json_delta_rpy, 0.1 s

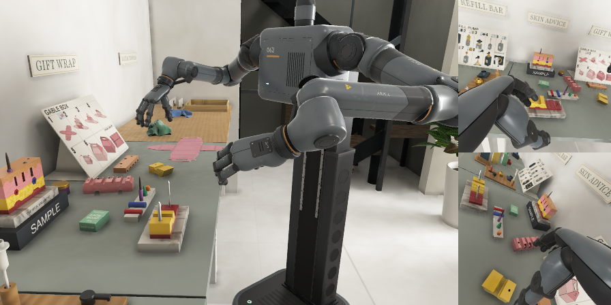R 424 -353 212, 1 0 -100, 97 25 1, 96, tips 17 -13 122, 29 106 123, 6 107 125, -18 107 121. L 502 242 224, -28 -67 -69, -92 38 0, 61, tips 17 -8 124, 27 -86 125, 6 -85 125, -16 -86 121. Base. Camera 924 773 471, -57 -77 -30, -80 59 1

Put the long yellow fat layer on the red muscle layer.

{"right": {"position": {"x": -0.4, "y": 0.3, "z": -9.0}, "grip": 0.97, "thumb": {"thumb_x": 0.1, "thumb_y": 4.5, "thumb_z": 1.0}, "index": {"index_x": -0.5, "index_y": -4.5, "index_z": 0.5}, "middle": {"middle_x": 0.0, "middle_y": -5.0, "middle_z": 0.0}, "ring": {"ring_x": 0.5, "ring_y": -5.0, "ring_z": 0.0}}}
